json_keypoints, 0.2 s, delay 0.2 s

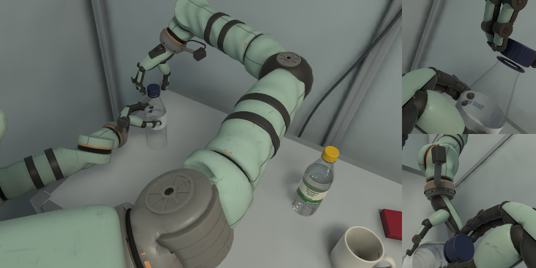R 542 -272 984, 0 0 -100, 0 100 0, 38, tips 12 14 105, 20 65 106, 5 65 105. L 539 -266 894, 17 -94 -31, -98 -18 0, 50, tips 13 -9 105, 18 -71 105, 4 -71 105. Camera -107 -184 1494, 66 -23 -72, -27 -96 5
{"right": {"points": [542.6, -272.2, 1104.3, 542.6, -301.0, 984.3, 542.3, -242.8, 984.4], "thumb": [12.5, 14.0, 104.6], "index": [20.0, 65.0, 105.8], "middle": [5.2, 64.6, 105.0]}, "left": {"points": [518.7, -153.2, 931.0, 504.5, -271.8, 894.2, 573.4, -259.4, 894.0], "thumb": [13.4, -8.6, 104.5], "index": [18.0, -71.0, 105.4], "middle": [4.3, -71.3, 105.4]}}

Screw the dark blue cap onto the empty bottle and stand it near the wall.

{"right": {"points": [543.0, -272.4, 1104.0, 542.8, -287.9, 984.0, 542.7, -256.4, 984.1], "thumb": [13.5, 28.5, 101.9], "index": [19.7, 54.8, 104.0], "middle": [5.2, 56.4, 103.9]}, "left": {"points": [518.8, -153.6, 929.5, 511.9, -270.8, 892.4, 566.1, -261.0, 892.3], "thumb": [12.6, -36.5, 98.5], "index": [17.1, -52.2, 102.5], "middle": [4.2, -62.1, 104.2]}}
